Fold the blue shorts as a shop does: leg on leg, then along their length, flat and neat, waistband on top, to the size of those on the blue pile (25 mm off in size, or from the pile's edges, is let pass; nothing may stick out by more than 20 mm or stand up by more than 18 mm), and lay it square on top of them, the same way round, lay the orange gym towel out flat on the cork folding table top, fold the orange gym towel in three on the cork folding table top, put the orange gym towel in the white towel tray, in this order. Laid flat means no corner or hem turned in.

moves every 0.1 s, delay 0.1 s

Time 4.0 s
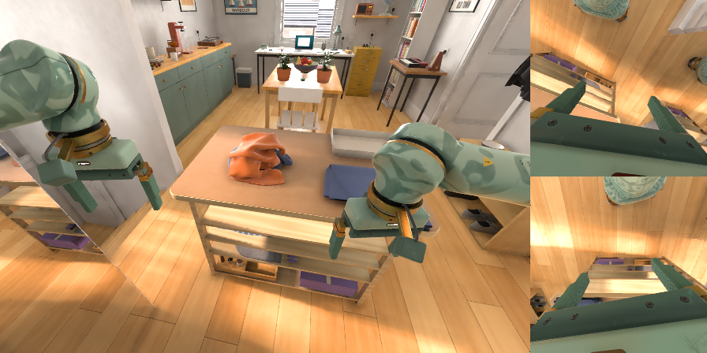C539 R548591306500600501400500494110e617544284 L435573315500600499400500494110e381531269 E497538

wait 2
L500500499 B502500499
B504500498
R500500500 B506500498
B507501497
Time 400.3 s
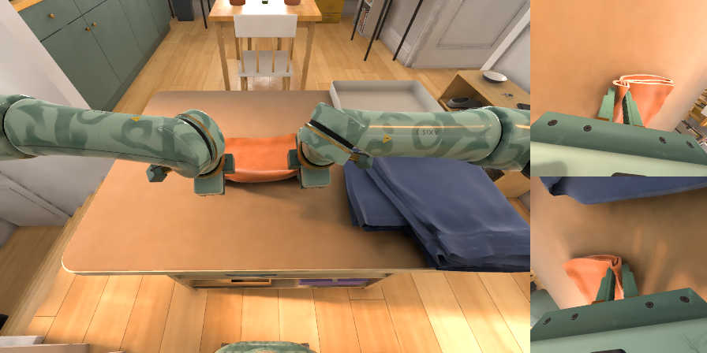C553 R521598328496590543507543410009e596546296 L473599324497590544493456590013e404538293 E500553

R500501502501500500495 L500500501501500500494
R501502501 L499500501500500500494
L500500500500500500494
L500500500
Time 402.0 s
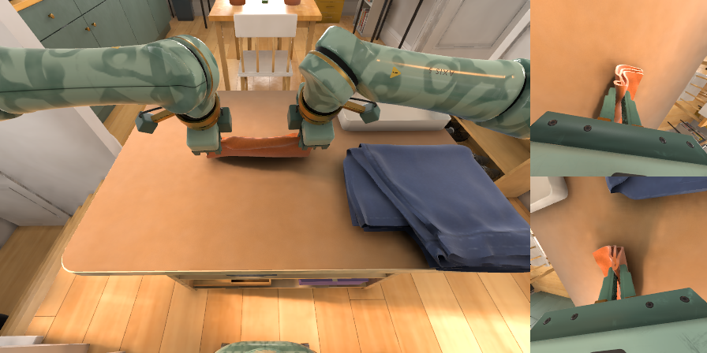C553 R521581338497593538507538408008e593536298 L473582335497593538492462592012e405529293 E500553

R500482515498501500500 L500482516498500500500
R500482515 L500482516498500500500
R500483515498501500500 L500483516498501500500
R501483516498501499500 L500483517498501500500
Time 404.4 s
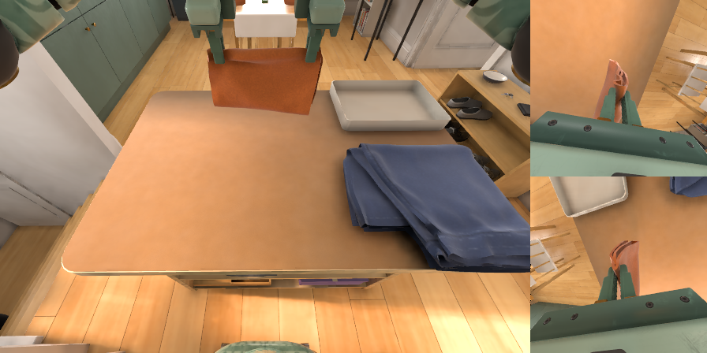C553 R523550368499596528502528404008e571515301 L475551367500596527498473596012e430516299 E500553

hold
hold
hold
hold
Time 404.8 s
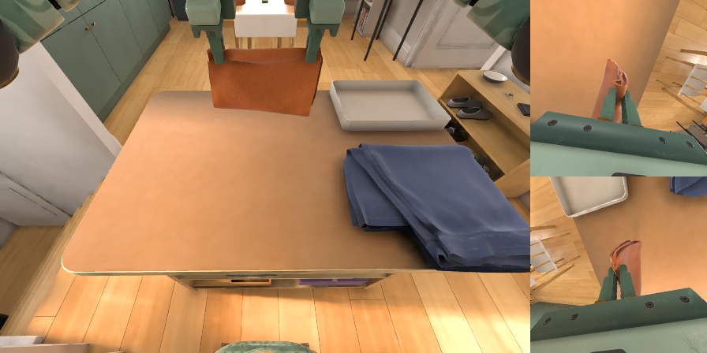C553 R523550368499596528502528404008e571515301 L475551367500596527498473596012e430516299 E500553

hold
B500497500
B501488500
R502499499499501500500 B503477500
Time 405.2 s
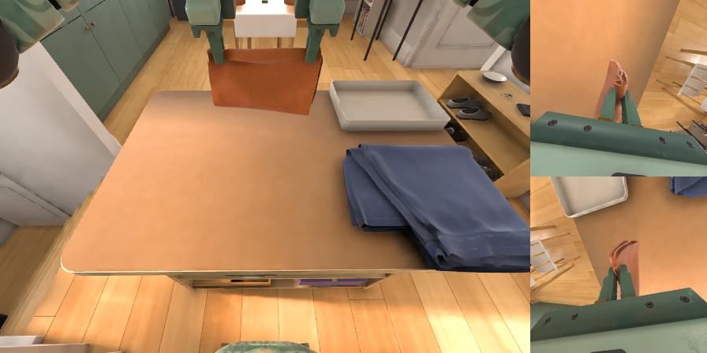C553 R523550368499596528502528404008e571516301 L475551367500596528498472596012e430516299 E500553

B504468500
B505459500
B507450500
B508444500
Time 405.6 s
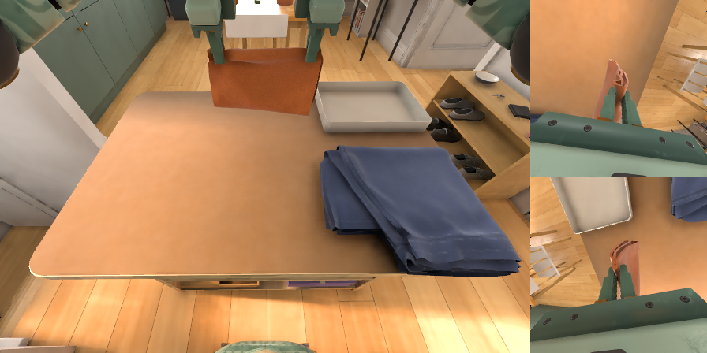C553 R523550368500596527502527404008e568515300 L475551367500596528498472596012e428516299 E500553

R502500500500500500500 B508439500
B508435499
B509434499
B509434500
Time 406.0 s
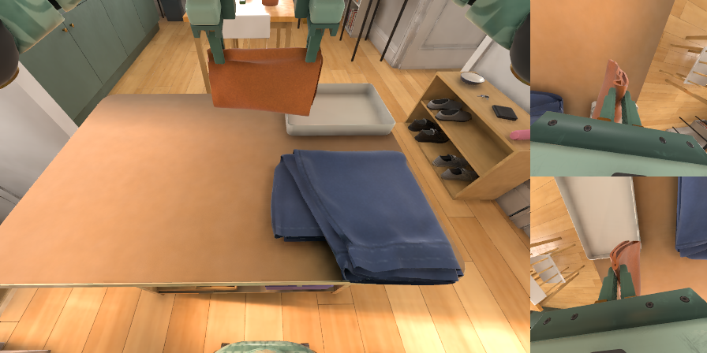C553 R523550368500596527502527404008e567515300 L475551367500596527498473596012e426516299 E500553

B508436500
B508441500
B507447500
B506454500
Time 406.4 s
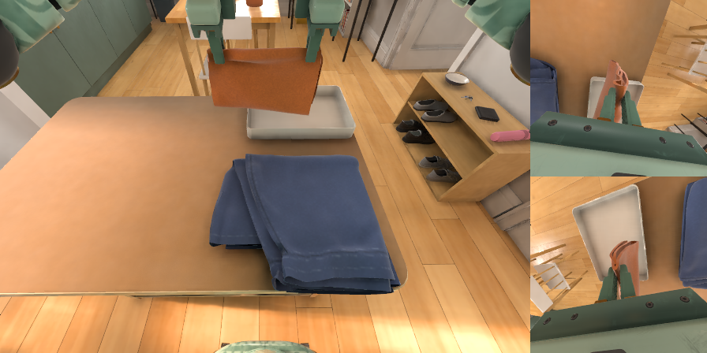C553 R523550368499596528502528404008e567515300 L475551367499596528498472596012e427516299 E500553

B505462499
B503472499
B502483500
hold
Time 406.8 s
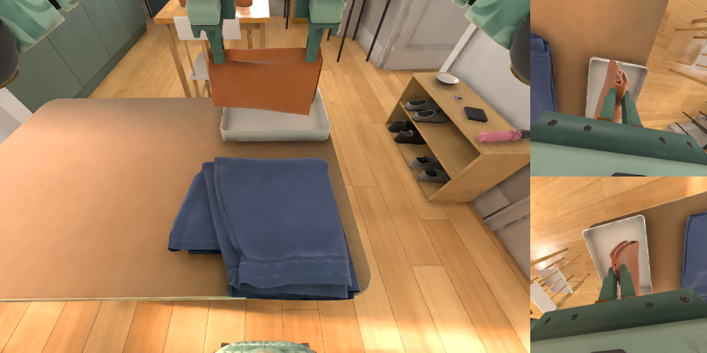C553 R523550368499596527502527404008e569515300 L475551367499596527498473596012e428516299 E500553

hold
hold
hold
hold
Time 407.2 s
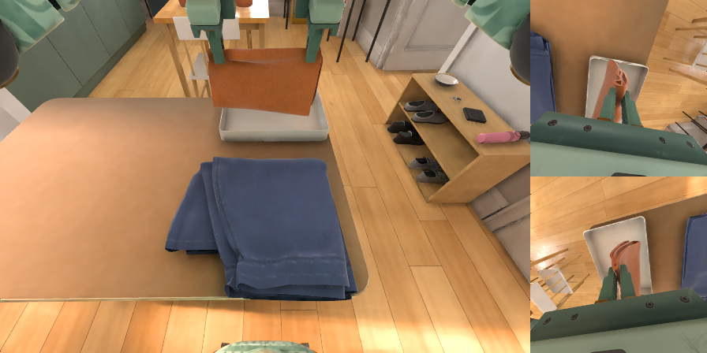C553 R523550368500596527502527404008e570515301 L475551367500596528498472596012e430516299 E500553

hold
hold
hold
hold
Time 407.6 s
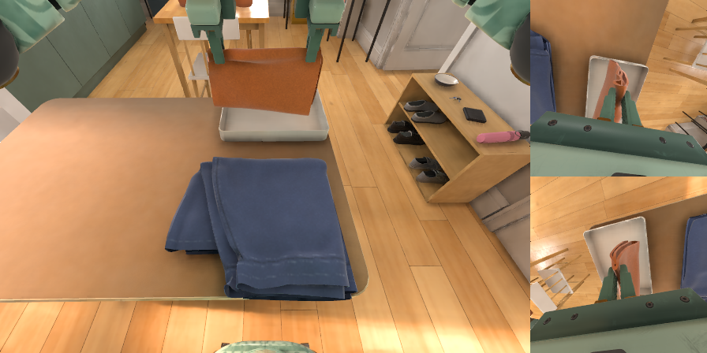C553 R523550368499596527502527404008e570515301 L475551367500596527498473596012e430516299 E500553

hold
R501499503501500500500 L501499503501500500500
R503499507503500500500 L503499507503500500500
R505500511504500500500 L505500511504500500500
R506501515506500500500 L506501515506500500500
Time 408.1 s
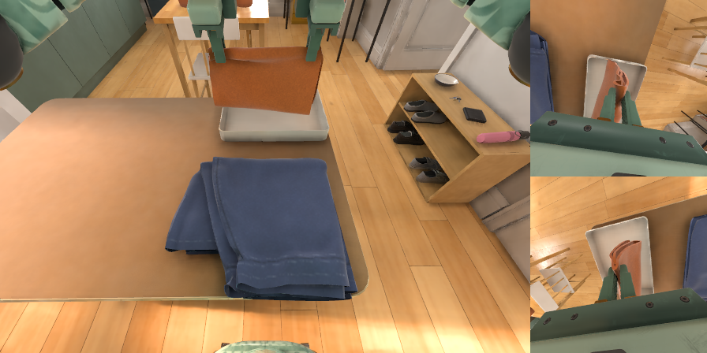C553 R524550370499596529502529404008e570516301 L476551369500596529498471596012e431517299 E500553

R506502517507500500500 L506502517507500500500
R507502518508500500500 L507502518508500500500
R507503518508500500500 L507503518508500500500
R506504518508500500500 L506503518508500500500
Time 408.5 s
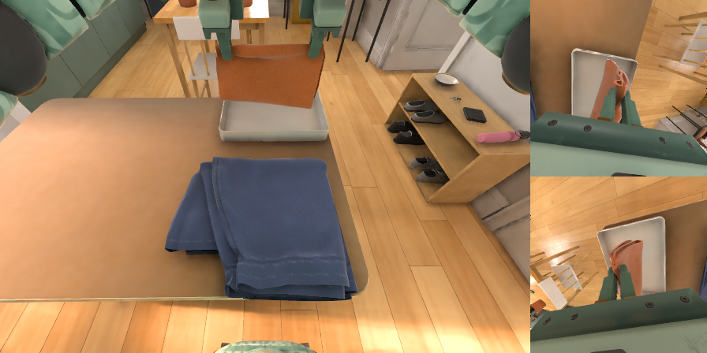C553 R527551378499592538502538408008e571518301 L478552376499593538498462593012e435519300 E500553

R505504518508500500500 L505504518508500500500
R504504518507500500500 L505504517508500500500
R504505518507499500500 L504505517508499500500
R504506517508499500500 L504507518508499500500
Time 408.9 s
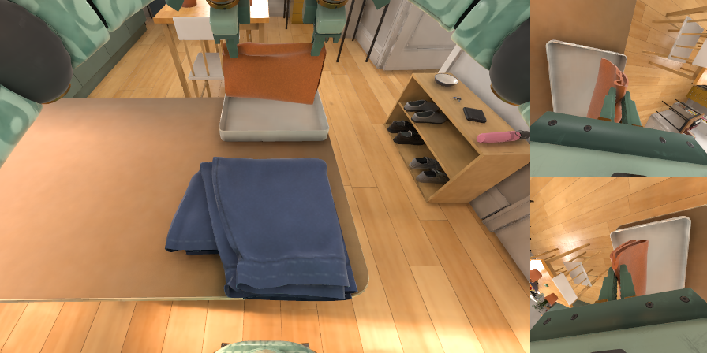C553 R529553386499588547502547412008e570521302 L480554384499588548498452588012e440521301 E500553

R504508517508500500500 L504509517508500500500
R503510516507500500500 L503510516507500500500
R502511514507499500500 L503510513507500500500
R502511512506499500500 L503511510506500500500
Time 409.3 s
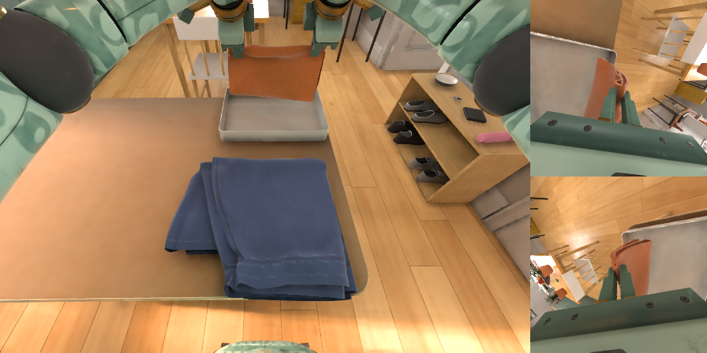C553 R530557393498583556503556417008e570526303 L482558392498583556497444583011e443525302 E500553

R501512509505500500500 L501512508505499500500
R500511506504499500500 L500512506504499500500
R501509504 L500509503
R501505502 L501505501
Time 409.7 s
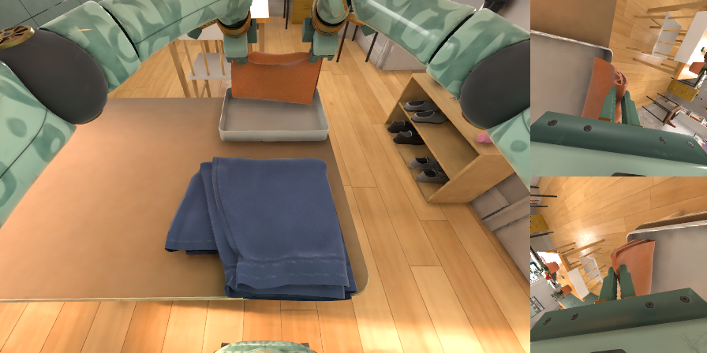C553 R531563398498579562503562421008e570531303 L482564396498579562497438579011e444528302 E500553

R500502500501500500500 L500502500501500500500
hold
R500499499501500500500 L500499499
hold
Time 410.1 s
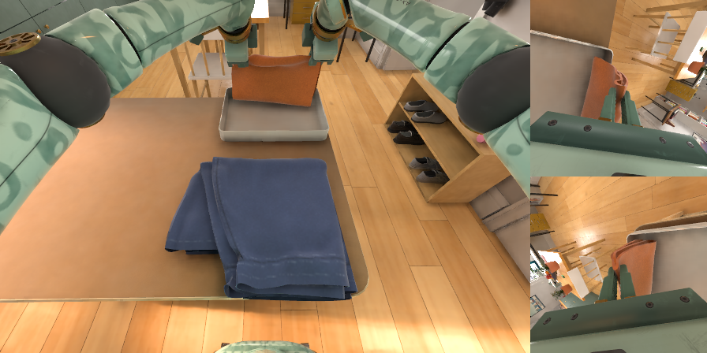C553 R531564399497578562504562422008e570532303 L482566397498578563497437578011e444529302 E500553

hold
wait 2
L500499499501499500500
L501498500
hold
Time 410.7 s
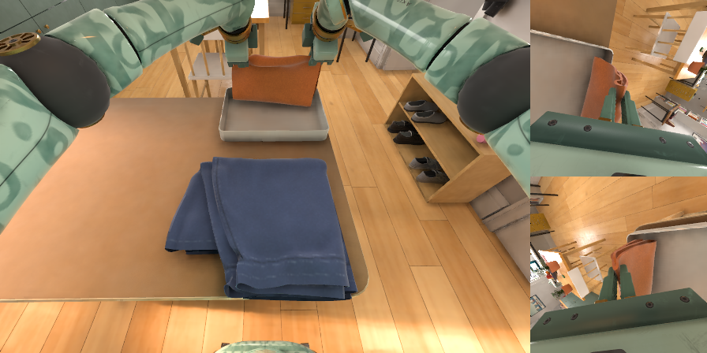C553 R531564399497578562504563422008e570532303 L483566396497578563496437578011e444529302 E500553

hold
L500499499
hold
R500499500501500500500
R500499501 L500499500501500500500
R500499503502499500500 L500499502502500500500
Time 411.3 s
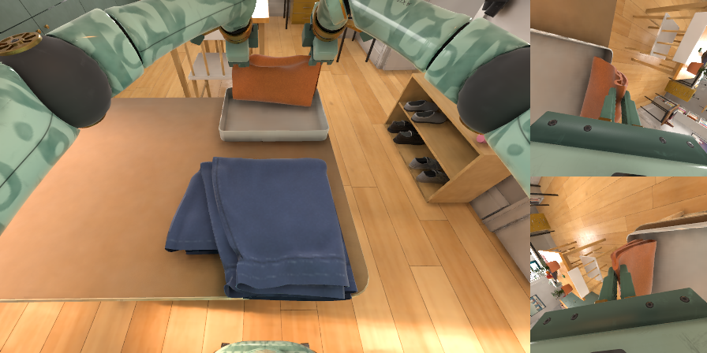C553 R531564399497578563504563422008e570532303 L483566397497578563496437578011e445529302 E500553

R499500505503499500500 L500500504503499500500
R499501507504499500500 L500501505504499500500
R500501508504499500500 L500502505504499500500
R500501508504498500500 L499503505504499500500
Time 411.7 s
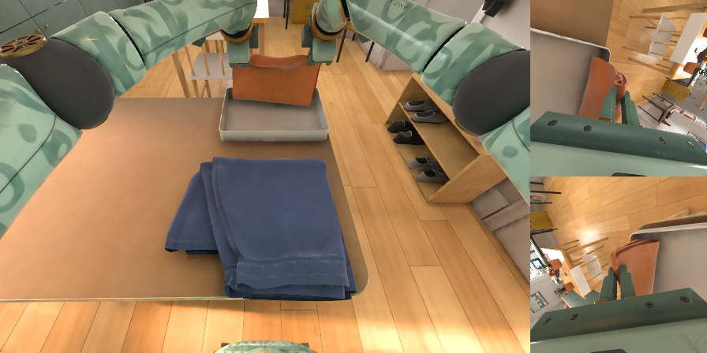C553 R531565401496576565504565424008e569533303 L483566398496575565496434575011e445530302 E500553

R500503506504498500500 L500505504503499500500
R500506504 L500507503
R500506502 L500507501500499500500
R499504499499500500500 L500505499
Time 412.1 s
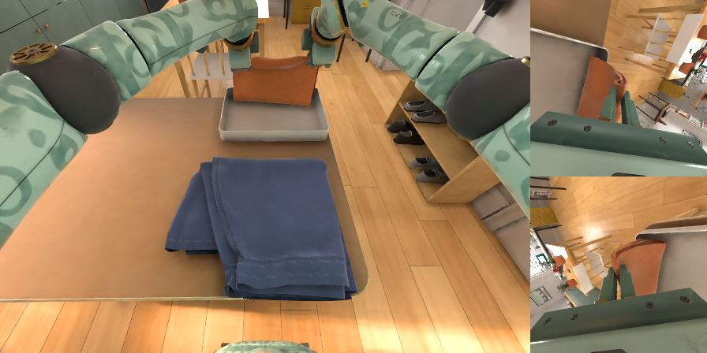C553 R531567404495573568506568427008e569535303 L483569400496573568495432573011e446532302 E500553

R499502494 L500503495499500500500
R500501490498500500500 L499501491498500500500
R501501489498500500500 L499500489498500500500e489495501
R500501489498500500500 L500500489498500500500
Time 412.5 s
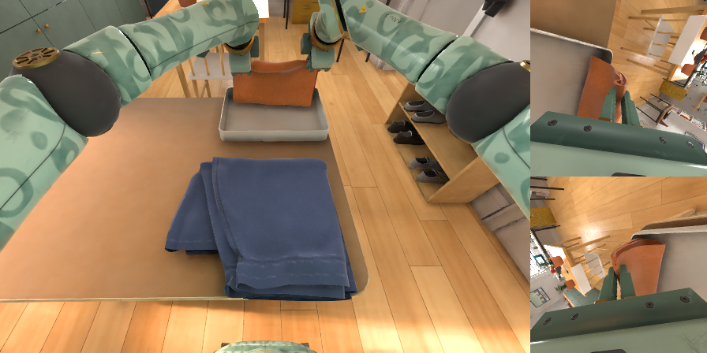C553 R530569402495574567506567426008e570536303 L482571399495575566494433574011e445533302 E500553

R500500489498500500500 L499501490498500500500
R500500489498501500500 L500500490498501500500
R500500489498501500500 L499499490498501500500
R499500490497500499500 L500499491498500500500
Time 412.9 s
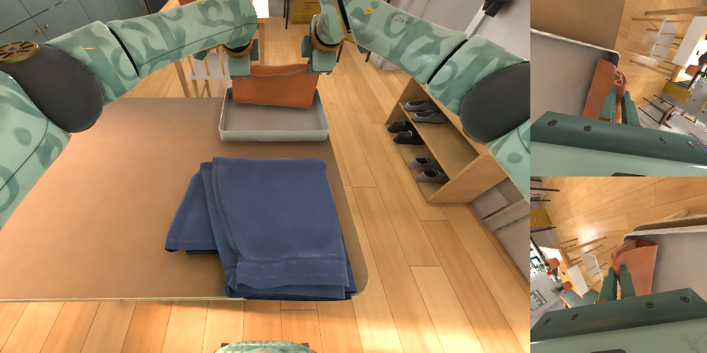C553 R531569398495576564505565424008e574535303 L482571394495576564495436576011e440531302 E500553

R500500490 L500500491498500500500
R500500490498500500500 L499501491498500500500
R500501490498501500500 L499501491498501500500
R499502491498501500500 L500501491498501500500
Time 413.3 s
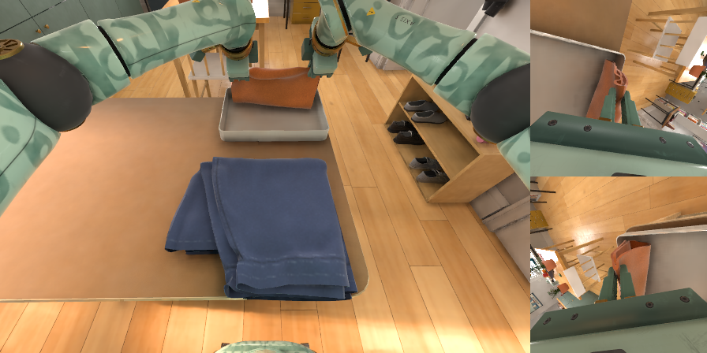C553 R531569394496578562505562422008e577535302 L482572391496578562495438578011e437531302 E500553

R500502491498500500500 L500502491498500500500
R500503490498500500500 L500503491498500500500
R500504491498500500500 L500504492
R499504491498500500500 L499504492498500500500
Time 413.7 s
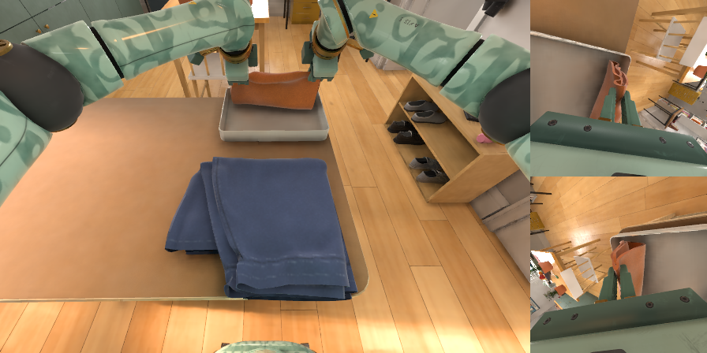C553 R530571390497580560505560420008e579535302 L482573387496580560496440580011e434531302 E500553

R499504492 L499504492
R500504492499501500500 L500503493498501499500
R500503494498501500500 L500503494
R500502496 L500502496498500500500
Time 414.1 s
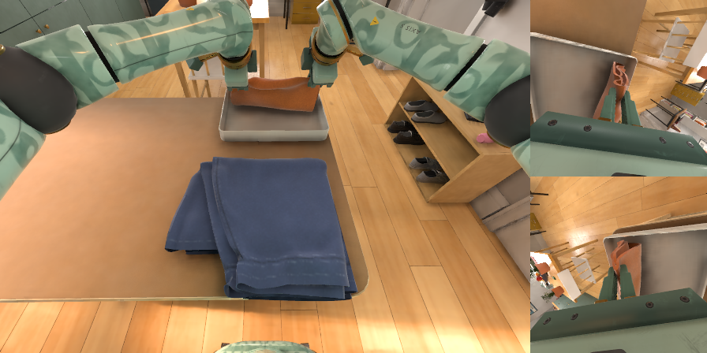C553 R530573386497581559504559419008e581536301 L482575384497581558496442581011e432532302 E500553

hold
hold
hold
R500499499
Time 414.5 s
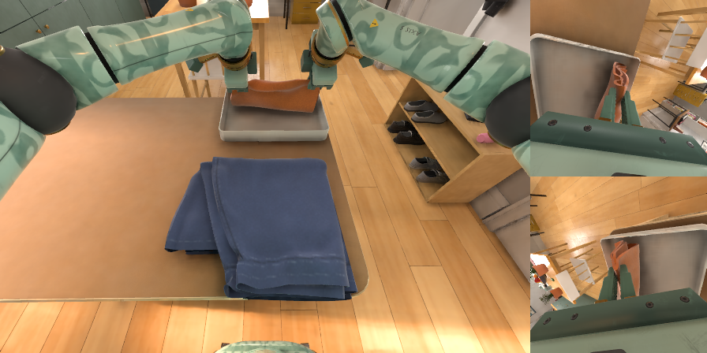C553 R530574386497582558504558418008e581536301 L482576383497582557496443582011e432532302 E500553

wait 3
R500500497499500500500 L500500497
R500502495498500500500 L500501495499500500500
R500503492497500500500 L499503493497501500500
R500505490496500500500 L499505491496501500500
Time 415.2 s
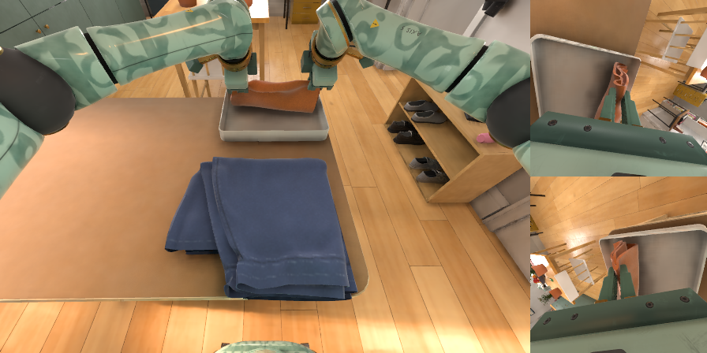C553 R530574385497582557504557418008e582536301 L482576382497582557496443582011e431532302 E500553

R500506490496501500500 L500506491496500500500
R500506490496501499500 L500506490495500500500
R500507489495501499500 L500507490495501500500
R500507490495500500500 L500507490496501500500
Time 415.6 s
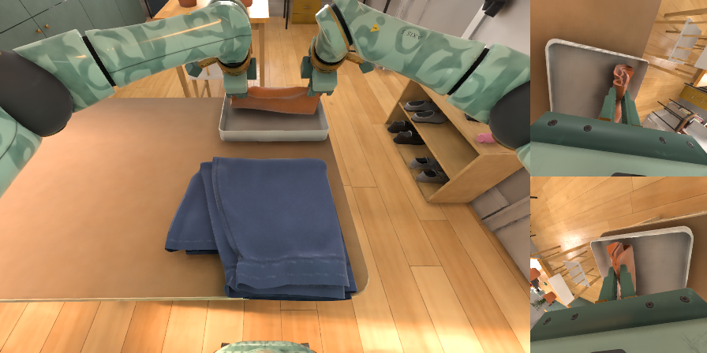C553 R530577381498585552504552415008e583536301 L482579379497585552496448585011e430533301 E500553

R500507490495500500500 L500507491495501500500
R500507490495501500500 L500507491495500500500
R499508490495501500500 L500507491495500500500
R499509490495500500500 L499508492495501500500
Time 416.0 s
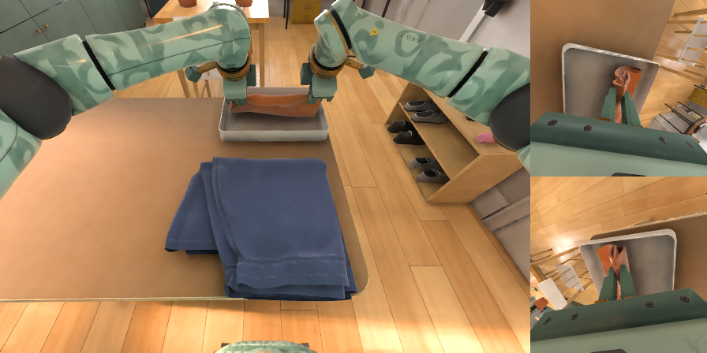C553 R530580377499589546503546411008e583537301 L482582375498589546497454589011e429534301 E500553

R500509491495500500500 L499508492495501500500
R500509491495501500500 L500508492495500500500
R500508491495501500500 L500509492495500500500
R500508492495501500500 L500509492494501500500
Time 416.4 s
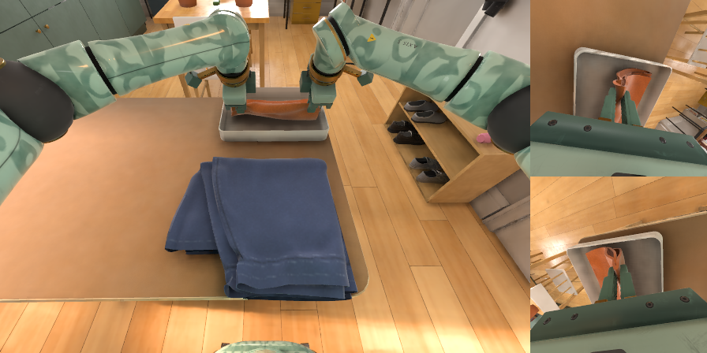C553 R530585373499592540503540408008e583538301 L482586372499592540498460592011e429535301 E500553

R500509492494501500500 L499509493494501500500
R499510491494500500500 L499509493494501500500
R499510492494500500500 L500509494494501500500
R500509494494501500500 L500509494494500500500
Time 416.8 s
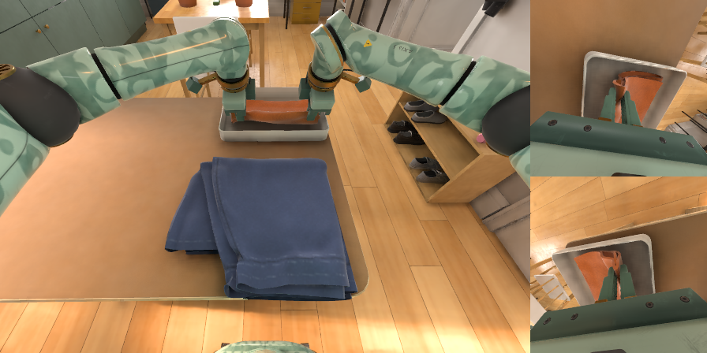C553 R530589370499595532502532405008e583539301 L482590369499595532499468595011e430537301 E500553

R500509495495501500500 L500509496495500500500
R500508496496500500500 L500508497496500500500
R500506498 L500506498497500500500
R500504498498500500500 L500503498
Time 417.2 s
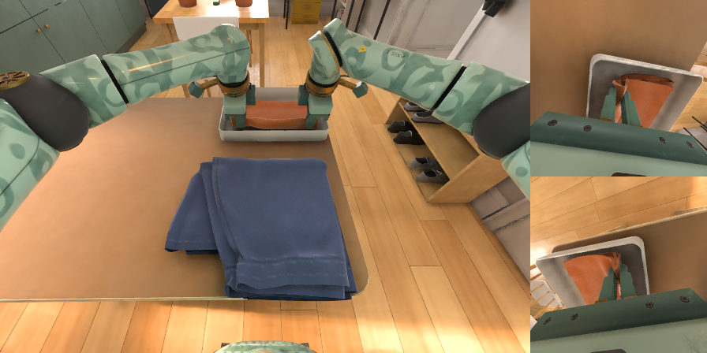C553 R530593368500597525501525403008e581541301 L482595367500597525499475597011e432539302 E500553

L500501499
hold
L500500499
hold
R500499500500500500511 L500500499500500500510
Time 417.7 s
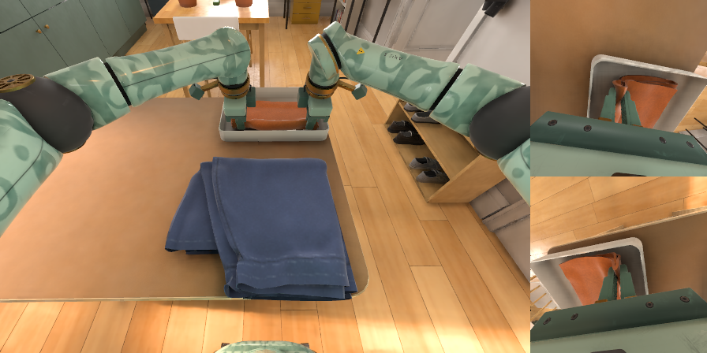C553 R530594367500597524501524403008e580541301 L482596367500597524499476597011e432540302 E500553

R500498500 L500498499500500500507
R500497501500500500511 L500497500500500500505
R500496501 L500496500
R500495500500500500504 L500496499500500500507
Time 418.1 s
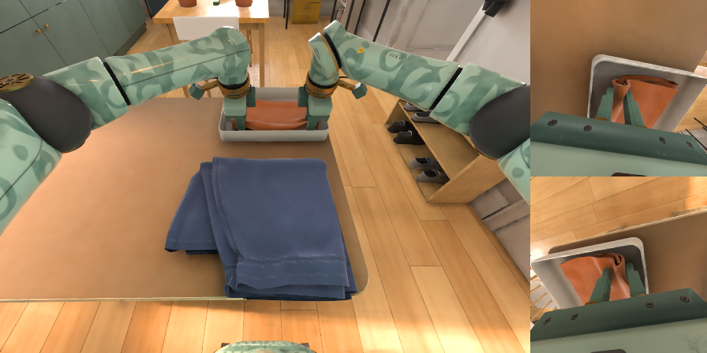C553 R530594368500597524501524403027e580541302 L482595367500597524499476597023e432539302 E500553

R500494499 L500494499
R500494499 L499493499
R500492499 L499491499
R500489498 L500488499
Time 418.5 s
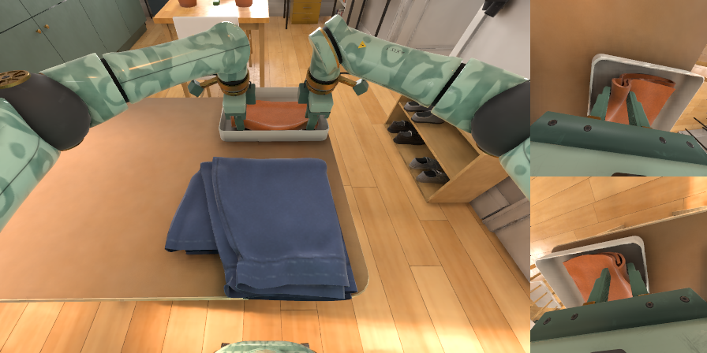C553 R530592368499597524501524403031e580540302 L482593367500597524499476597030e432538302 E500553

R500484497 L500484497e499488500
R500480496501500500506 L500481495500500500507
R500477495 L500477495
R500474494500500500506 L500474494500500500505
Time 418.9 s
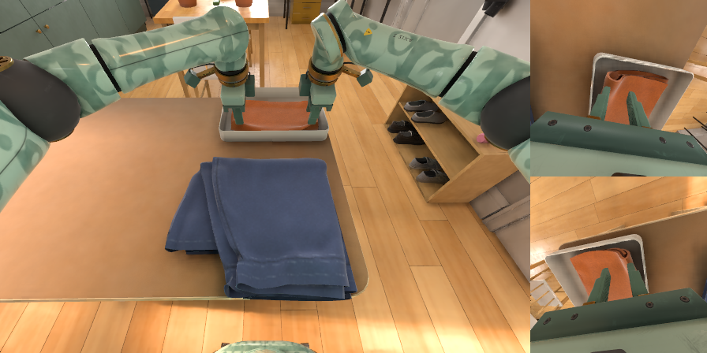C553 R530586367500597524501524403037e581536301 L482587366500597525499475597037e431534302 E500553

R500471493 L500471493
R500469492500500500506 L499470491500500500506
R500471491 L499471491
R500474491 L500474492
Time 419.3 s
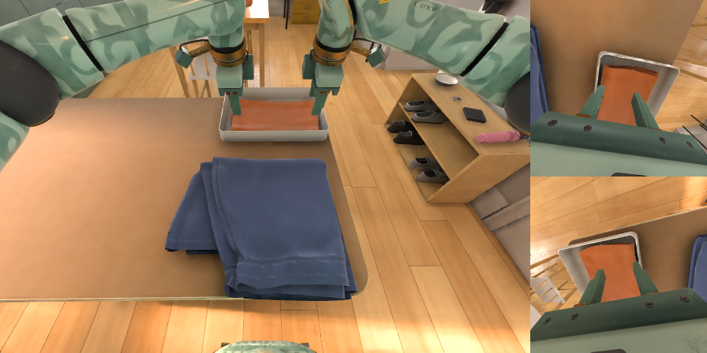C553 R530574364499597525501525403049e583529301 L482575363500597525499475597048e429528301 E500553

R499480492 L500480492
R499486493 L500487493
R500493495 L500493495
hold
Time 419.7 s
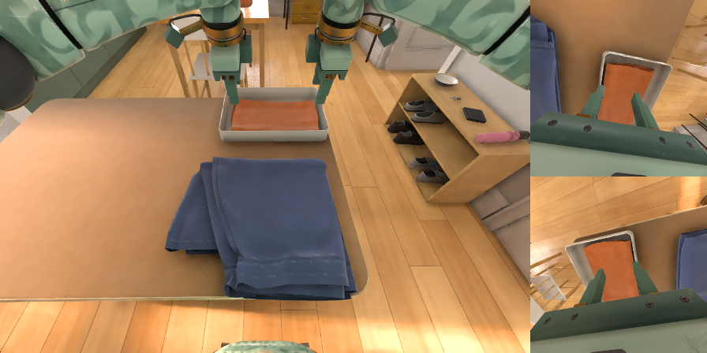C553 R530565361500597525501525403049e584524300 L482566360500597525499475597048e428522300 E500553

L500499499
hold
R500499499500500500505 L500499500500500500505
R502497496499500500500 L497497496499500500500
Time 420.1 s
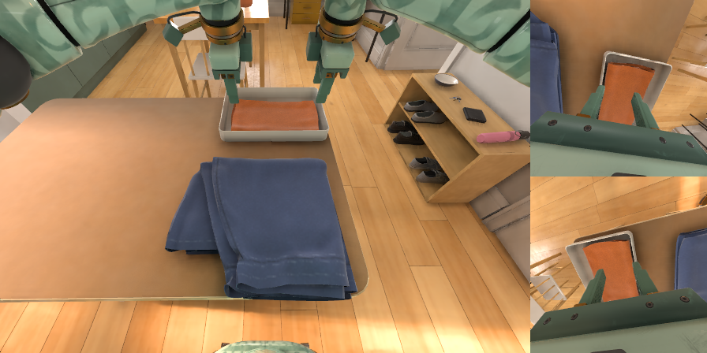C553 R530564361500597524501524403051e584524300 L482566360500597525499475597048e428522300 E500553

R505494492499500500510 L494494491499500500510
R509489485498500500500 L488489485498500500500
R513485478497500500511 L482485479497500500511
R515483474497500500500 L479483475497500500500
